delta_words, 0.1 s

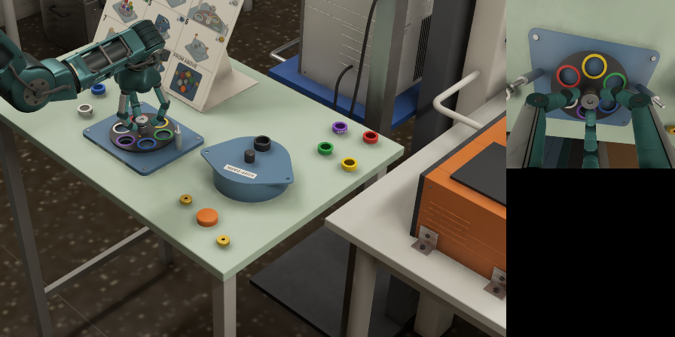R -231 1046 1524, 1 100 0, 43 -1 -90, 37, tips 0 -28 152, 23 13 152, -23 13 152. Base. Camera 1979, 1 61 79, 100 -1 0

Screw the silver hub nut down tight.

R away 1 ccw 29 close 8t500507501i498499501m502499501 B500500500
